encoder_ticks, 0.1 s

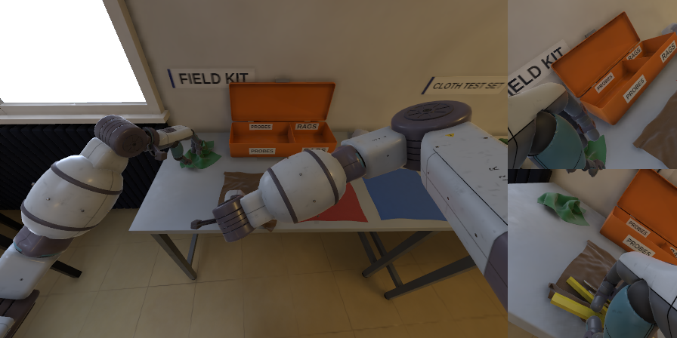R joints 107 22 -116 125 31 -86 116, 542 67 855, 6 1 -100, 100 0 6, 0, tips 24 43 133, 27 72 136, 9 56 79. L joints 48 44 -17 119 47 -70 12, 709 229 1003, 23 -11 -97, -88 41 -25, 29, tips 21 -33 153, 30 -83 155, 6 -83 155. Torso joints 481. Base. Head 0 45. Camera 196 0 1447, 71 0 -71, 0 -100 0
3268,2294,730,3473,2396,1065,3370,0,24,43,133,27,72,136,9,56,79,2590,2546,1852,3405,2584,1253,2179,29,21,-33,153,30,-83,155,6,-83,155,481,0,0,2048,2049,2561

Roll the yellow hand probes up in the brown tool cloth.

3287,2302,736,3467,2427,1079,3363,0,25,49,131,28,65,132,9,56,78,2592,2546,1853,3406,2585,1252,2180,29,21,-34,153,30,-82,155,6,-82,155,480,0,0,2048,2049,2560
